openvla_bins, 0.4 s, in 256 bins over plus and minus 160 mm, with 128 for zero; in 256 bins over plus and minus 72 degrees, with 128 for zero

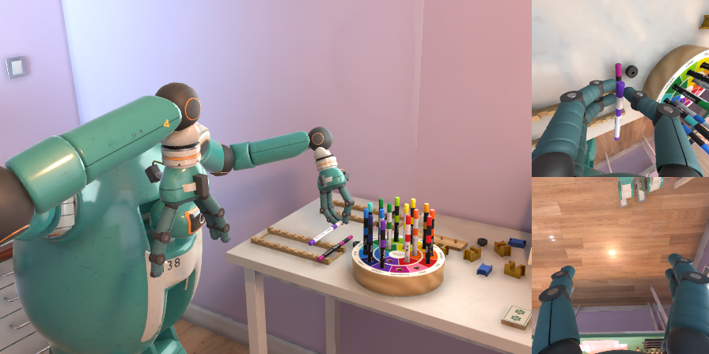R -122 116 987, 4 94 33, 60 -29 75, 126, tips 0 -75 146, 12 74 147, -12 74 147. L 212 119 1719, 25 96 -7, 66 -22 -72, 8, tips 0 12 145, 12 -12 146, -12 -13 146. Base. Camera 764, -5 -94 -33

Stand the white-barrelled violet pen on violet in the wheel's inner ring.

128 128 128 128 128 128 255 128 128 128 128 128 128 128 128 128 152 81 58 126 167 106 0 128 128 128 128 128 128 128 128 128 128 128 128
